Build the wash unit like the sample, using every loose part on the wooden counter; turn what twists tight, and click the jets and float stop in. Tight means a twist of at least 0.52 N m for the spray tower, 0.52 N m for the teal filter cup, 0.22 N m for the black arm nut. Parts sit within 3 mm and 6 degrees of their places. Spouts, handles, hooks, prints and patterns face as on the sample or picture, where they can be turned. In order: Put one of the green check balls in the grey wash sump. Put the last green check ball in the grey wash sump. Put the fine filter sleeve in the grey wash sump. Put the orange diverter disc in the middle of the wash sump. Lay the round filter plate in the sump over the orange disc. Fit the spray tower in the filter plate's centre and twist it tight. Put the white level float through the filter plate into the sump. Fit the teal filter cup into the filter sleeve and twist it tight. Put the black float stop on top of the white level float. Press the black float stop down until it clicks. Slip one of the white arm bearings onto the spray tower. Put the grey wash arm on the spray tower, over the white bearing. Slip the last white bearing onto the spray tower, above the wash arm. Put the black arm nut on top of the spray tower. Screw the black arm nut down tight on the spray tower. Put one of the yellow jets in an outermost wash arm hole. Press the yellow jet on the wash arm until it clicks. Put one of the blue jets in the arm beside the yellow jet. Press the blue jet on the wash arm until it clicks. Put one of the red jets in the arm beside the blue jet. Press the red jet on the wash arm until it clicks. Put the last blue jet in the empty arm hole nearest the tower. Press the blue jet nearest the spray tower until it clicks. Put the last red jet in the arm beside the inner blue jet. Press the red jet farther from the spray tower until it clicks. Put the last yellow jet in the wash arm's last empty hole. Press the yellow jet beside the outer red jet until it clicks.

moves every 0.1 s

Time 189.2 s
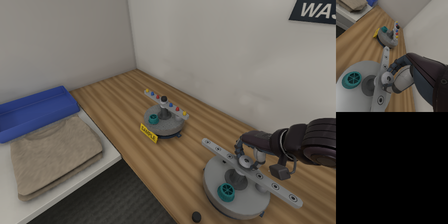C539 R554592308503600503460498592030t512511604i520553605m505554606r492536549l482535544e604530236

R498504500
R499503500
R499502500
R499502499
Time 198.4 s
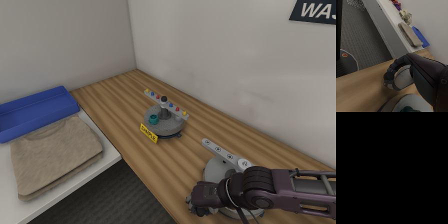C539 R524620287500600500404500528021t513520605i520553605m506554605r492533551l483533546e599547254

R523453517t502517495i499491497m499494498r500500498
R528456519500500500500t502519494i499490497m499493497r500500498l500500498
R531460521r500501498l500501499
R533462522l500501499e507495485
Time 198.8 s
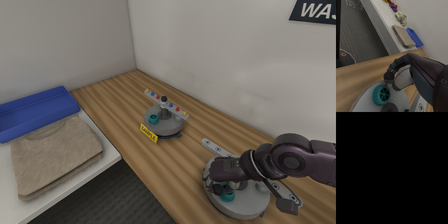C539 R535602294500600501404500529020t513521604i521553605m505554605r492533549l482533544e604542245

R533463523e503494491
R533465524e501494495
R534469524e500496498
R528482520r499501499l500501499e499498501
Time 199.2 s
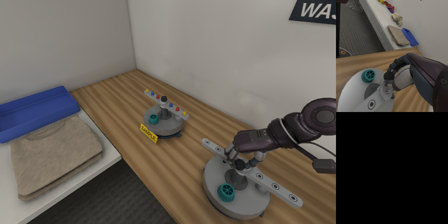C539 R549588303500600500404500528020t513521604i521554605m505554605r492534548l482534544e605540242

R517501512
R506512505
R501509501
hold
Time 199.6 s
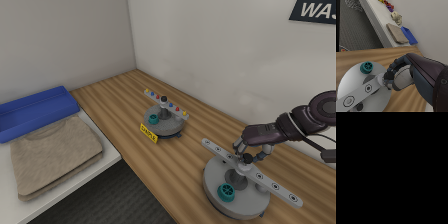C539 R554589307500600500404500528020t513521604i521554605m505554605r491535547l482535543e605541243

hold
hold
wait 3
Rt501517495i498489496r500501499
hold
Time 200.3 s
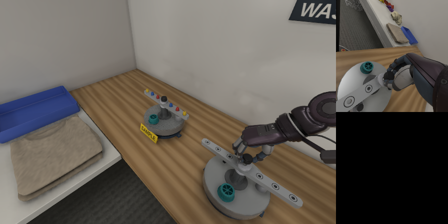C539 R554589307500600500404500529020t513521604i521553605m505554605r491535547l482535543e605541243

hold
R499500500
R500502499
R500504499
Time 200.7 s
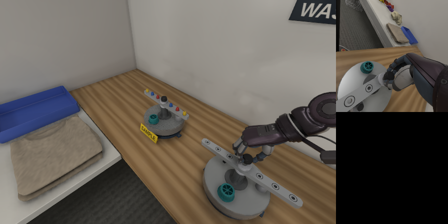C539 R554590306500600500404500529020t513521604i521553605m505554605r491536547l482535543e605541243

R499505499
R499505500
R499505500
R499506500
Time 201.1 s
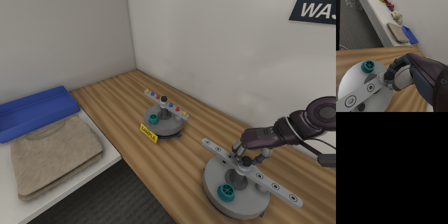C539 R554592306500600500404500529020t513521604i521553605m505554605r491536547l482535543e605543243

R499506500
R499500500
Rt502518495m500494499
hold
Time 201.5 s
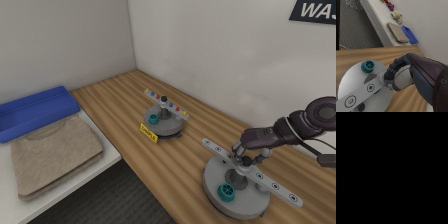C539 R554592306500600500404500529020t512521604i521553605m505554605r491536547l482535543e605543243

hold
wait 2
R499500500500508500500
R499500500500516500500
R499500500500521500500
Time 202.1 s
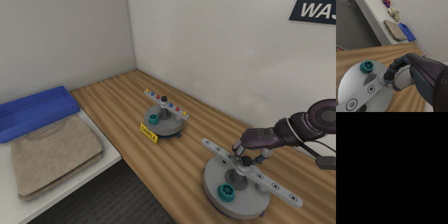C539 R554592306500600500408500538020t512521604i521553605m505554605r491536547l482535543e606542241

R499501500500521500500
R499501500500521500500t503518495i497489497m500493497e501485489
R499501500500521500500
R499500500500521500500
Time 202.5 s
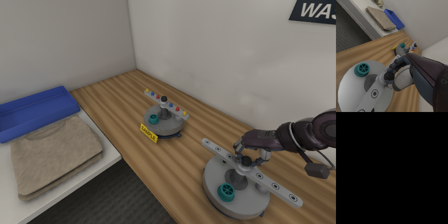C539 R554592307500600500423500564020t512521604i520553605m505554605r491536547l482535543e606536237

R499501500500521500500
R499501500500521500500
R500501500500519500500t502514497i499491497m500495498e493479498
R501501502499513500500t501505499i500497499m500498499
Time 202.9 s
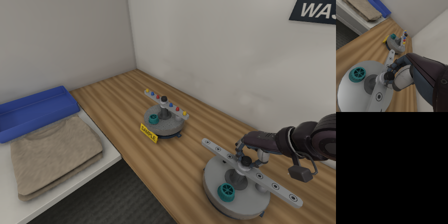C539 R554592307500600501444499583020t512521604i520553606m505554605r491536547l482535543e604529235

R502501505t500499500i500501500m500501500
R503501507t500497500i499503500m500503500
R503501508t499496500i499505500m500506500
R501500506t499485499i499519499m500517500r500500503l500500502
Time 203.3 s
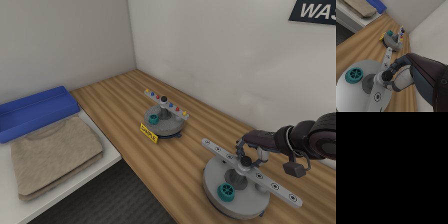C539 R555592309500600500448500585027t513517605i520556606m505557605r491536547l482535543e603528237

Rt499474498i500525499m500524500r500499503l500499503
Rt500481499r500498506l500498505
Rt500491500i500510500r500500504l500499503
Rt501501501r500500503l500500503
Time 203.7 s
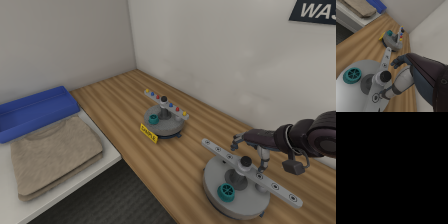C539 R556592309500600500448500585072t512496604i520580605m505580605r492534552l482533547e603528237

R492501502500499500500r500500502l501500501
R480503507500497500500r500500502l501500501
R474504509500496499500t500501500l500500501
R477503509500496499500r500500502l500500501
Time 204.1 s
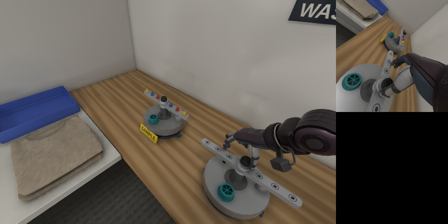C539 R550593311500600499445501584073t512495604i520580605m505581605r492534554l482533549e601528242

R485500509501496500500l500500501
R490499511501496501500t500508501
R495500513501495500500t497509501
R501500513500495500500t493510501
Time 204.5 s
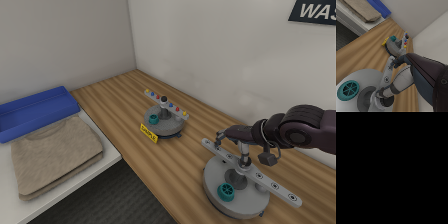C539 R546593314500600500441500581074t519493604i520580605m505581605r492534555l482533550e599529247

R507500509500495500500t491508501
R512500505500495500500t488506501
R513501500500495500500t486500500e506507494
R512502494500495500500t487494499
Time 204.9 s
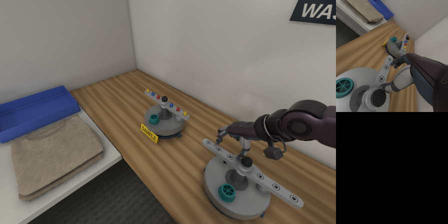C539 R548593317500600500436500577059t516509605i520580605m505581605r492534555l482533550e600533247

R508502489500495500500t491489498
R503501485500495500500t496486498
R496500485500496500500t502486499
R490499488500496500500t506488499
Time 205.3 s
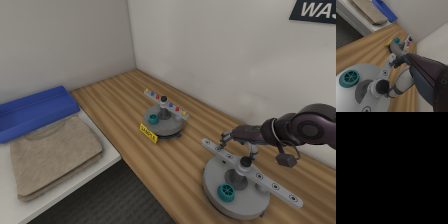C539 R550593313500600500431500572068t500500603i520580605m505581605r492534555l482533550e602534243

R486499493500496500500t510492500
R484499498500496500500t513498501
R485499503500496500500t514502502
R487499509500496500500t512507503
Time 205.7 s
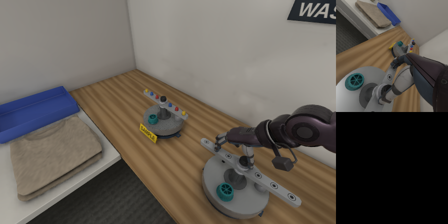C539 R545593312500600500427500568080t513487602i520580605m505581605r492534555l482533550e601534246

R493500512500495500500t505510503
R501500512501495500500t499511502
R507500508501495500500t496511502
R511500505501495500500t490509501
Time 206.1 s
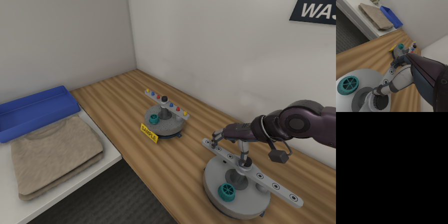C539 R545593315500600500423500564071t528497604i520580605m505581605r492534555l482533550e601537248

R512501501500495500500t487506501
R512502497500495500500t481502501
R510502494500495500500t477497501e506502491
R507502490501494500500t475492500
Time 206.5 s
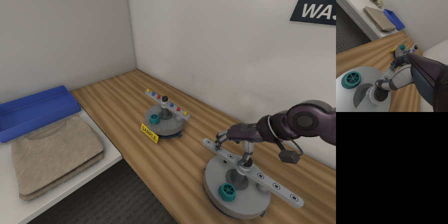C539 R548593314500600500420500560058t530510604i520580605m505581605r492534555l482533550e603538246

R503503490501494499500t474487499
R499503492501494500500t474482497
R496503496500495500500t475480496
R493503501500495500500t476481494
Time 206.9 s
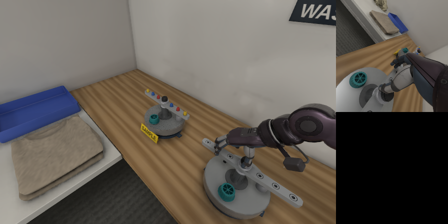C539 R546593310500600500416500555062t518506606i520580605m505581605r492534555l482533550e604538245

R493502507500494500500t478486494
R494501512501494500500t480492494
R499500514501494500500t481498496
R504500515501494500500t479503497
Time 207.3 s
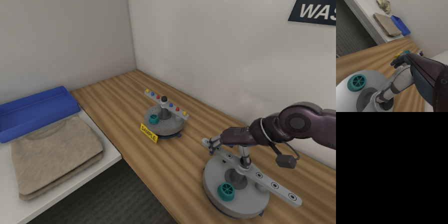C539 R542594311500600500413500549080t517486602i520580605m505581605r492534555l482533550e602540249

R509500513501494500500t476508498
R512500511501494500500t472511498
R513500506500493500500t472513498
R513501502500493500500t471513498
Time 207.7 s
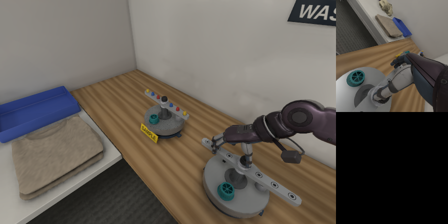C539 R546593313500600500411500545080t520487602i520580605m505581605r492534555l482533550e602542250

R508501499500492500500t473516498
R499501492500493500500t492514500
R495499486500494500500t510502503
R492499485500495500500t515498504e501497497
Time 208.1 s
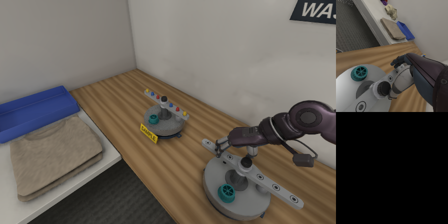C539 R547593309500600500408500538066t494502600i520580605m505581605r492534555l482533550e603543246

R487500490500495500500t519496504
R482500494500496500500t522500504
R477499501499496500500t523506504
R473500508499496500500t526511505
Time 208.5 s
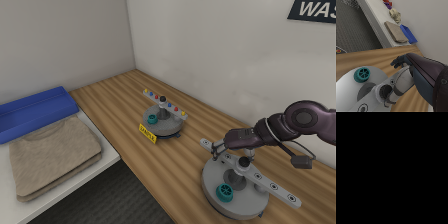C539 R544593307500600501405500532080t497488600i520580605m505581605r492534555l482533550e600542248

R473500509499497500500t528517505
Rt531520505
R493500497t529514501
Rt498500500
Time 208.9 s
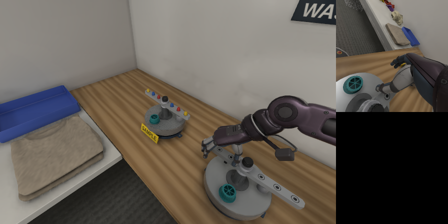C539 R538593310500600500404501528064t526504604i520580605m505581605r492534555l482533550e600543253

Rt488494500
Rt486493500
Rt491496500
R498499500
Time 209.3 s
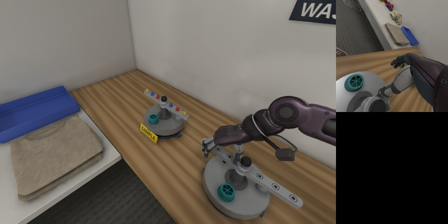C539 R538593311500600500404500529069t514499604i520580605m505581605r492534555l482533550e599543253

R499500501
R499500501
hold
hold
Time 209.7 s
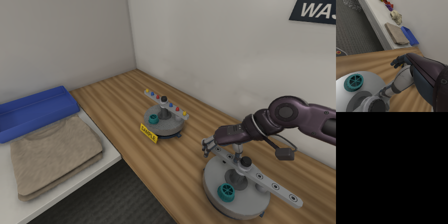C539 R538593311500600500404500529070t513498605i520580605m505581605r492534555l482533550e599543253

R499499490
R502499481
R509500479e512496480
R515500484
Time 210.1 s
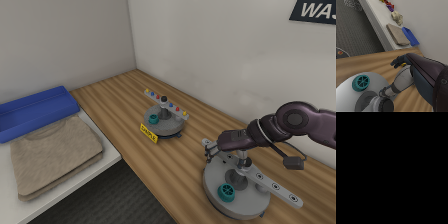C539 R539593306500600500404500529070t513498605i520580605m505581605r492534555l482533550e602542248

R519500492
R522499500t500504500i500496500m500495500
R525500507
R527500510t500504500i500496500m500495500
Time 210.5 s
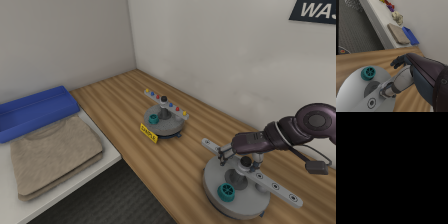C539 R549593304500600500404500529064t513501605i519577605m505577605r492534555l482533550e605544244

R518500508t500504500i500496500m500495500
Rt500504500i500496500m500495500
Rt500504500i500496500m500495500
Rt500504500i500496500m500495500
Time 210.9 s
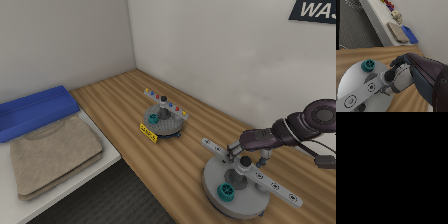C539 R554593306500600500404500528054t513505605i519573605m505572605r492534555l482533550e605545243

Rt500504500i500495500m500495500
Rm500495500
Rt500504500i500495500m500495500
R499499500t500504500i500495500m501495500
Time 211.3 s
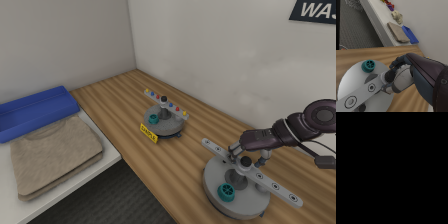C539 R554593306500600500404500529046t513509605i519569605m505567605r492534555l482533550e605545243

Rt500504500i500495500m501495500
Rt500504500i501495500m500495500
Rt500504500i501495500m500495500
Rt500504500i500495500m500495500
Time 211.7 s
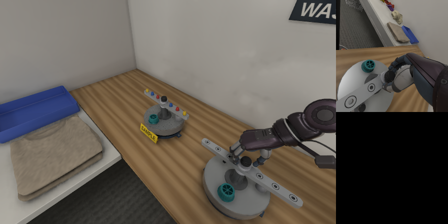C539 R554593307500600500404500529034t513514605i520562605m505560605r492534555l482533550e605545243

Rt500505500i500494500m500495500
Rt500505500i500494500m500495500
Rt500505500i500494500m500495500
Rt500505500i500494500m500495500
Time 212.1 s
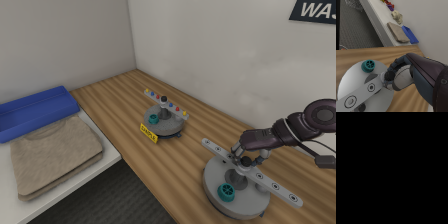C539 R554593307500600500404500529024t513518605i520556606m505555605r492534555l482533550e605545243

Rt500502500i500499500m500499500
Rt500509498i499496498m500497498r500500499
Rt501516496i499494498m499494497r500500497l501500498
Rt502520494i498491497m499491496
hold
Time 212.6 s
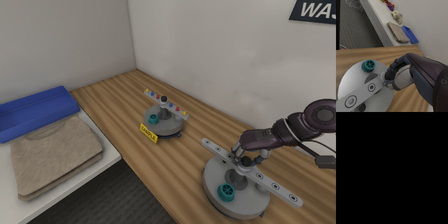C539 R554593307500600500404500529020t513521604i520554605m505554605r492534553l482533548e605545243

Ri498490497m500490496r500500498l500500498
R498500500500501500500t502522493i498487496m500488495r500500498
R498500500500508500500t504533485i498481493m500483492r500500498l500500498
R499499500500516500500t505538482i497480492m499481491r500500498l500501498e503490490
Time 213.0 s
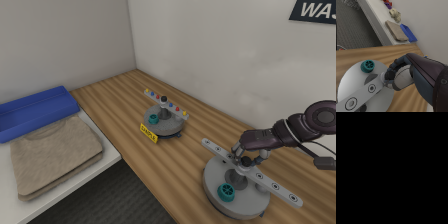C539 R554593307500600500406500535019t512521604i521552605m506553605r492534551l482533546e605545242

R499499500500520500500t505539481i496480492r500500498
R498500500500521500500m497480490r500500498l500501498
R499500499500521500500r500501498
R499500500501521499500
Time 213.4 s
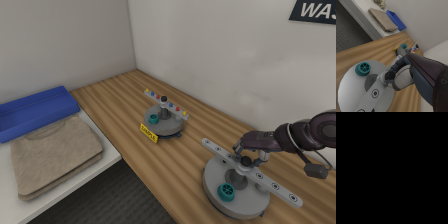C539 R554593307500600500421500561019t513521605i514554606m503552605r492535549l482534544e607540238

R499500501500520499500i502478490l500501499
R499499500500520500500e497480494
R499500500500521500500i503477490m501483491r500501499
R499500500500521500500
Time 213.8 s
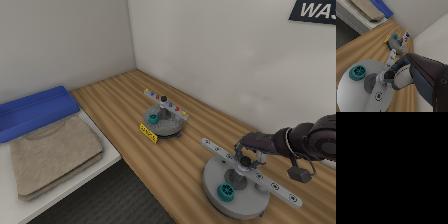C539 R554594307500600500438500579019t515521605i515554605m504551605r492535548l482535543e605533236

R498499499500521500500t501539480
R498499499500521500500
R498500499500521500500
R499500499500521500500i501479491
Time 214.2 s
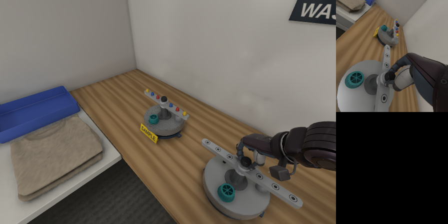C539 R554594307500600500467500594019t509520604i515553605m507553605r492536547l482535543e603527236

R500499499500522500500
R500499499500522500500m497480490
R499500500500521500500t509539481i499481492m496479489e494496508
R499500500500521500500
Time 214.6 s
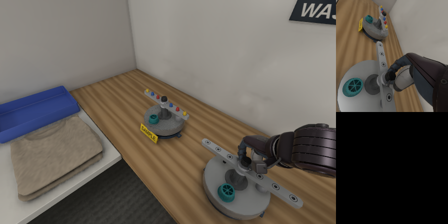C539 R554593307500600501492499600019t507521604i518553605m506553606r492536547l482535543e602526238

R500499500499521500500
R500500500499521500500
R499500499500521500500
R499500499500521499500t509539481i500480492
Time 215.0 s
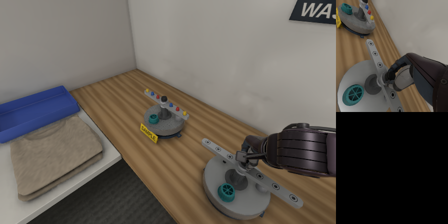C539 R555593307500600501525499597019t509521604i517553605m505553605r492536547l482535543e599525243

R499500499499521500500
R499499499499521500500e485491515
R498500500500521500500t509539481i496483493e480483515
R498500500500521500500e477481515
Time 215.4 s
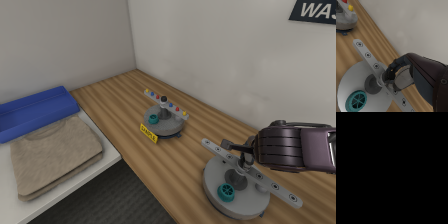C539 R555594307500600500549500587018t510521604i522551605m506553605r492536547l482535543e593521249

R498499499500521500500e475480513
R498500500500521500500e471478513
R498500500500520499500e471480512
R498499500500520500500
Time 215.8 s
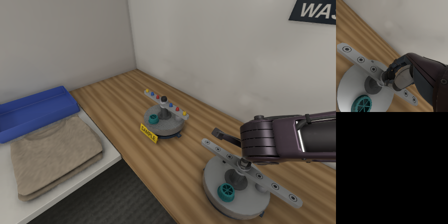C539 R555594307500600500572500569018t511521604i521552605m506553605r492536547l482535543e582513254

R498500500499521500500
R498500500499521500500e479493511
R498500500500521500500t509539481e474489510
R498499500500521500500
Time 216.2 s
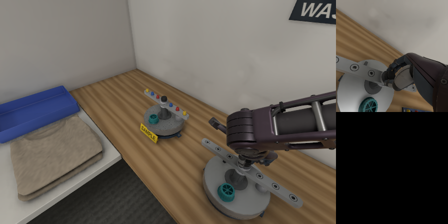C539 R555593307500600500591500542019t512521605i521552605m505553605r492536547l482535543e574510258

R498500500500521500500e477492509
R498500501500520500500e477493509
R497499501500521500500i496481492
R497500501500521500500e484500508
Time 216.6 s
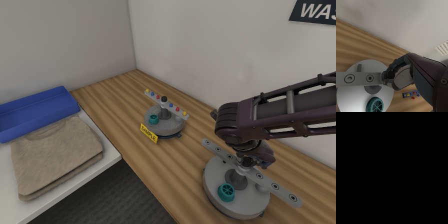C539 R555594306500600500599500514018t515522605i522553606m505552605r492536547l482535543e566508262

R498500502500520501500
R498499502500519500500
R498500502500512500500
R498500502500505500500e502504503
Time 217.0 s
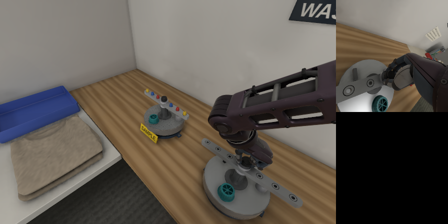C539 R555593306501600500600499492018t515522605i523552605m505552605r492536547l482535543e562509265

hold
Rt504538480
hold
R499500501500500500500
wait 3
R499500500500500500500
hold
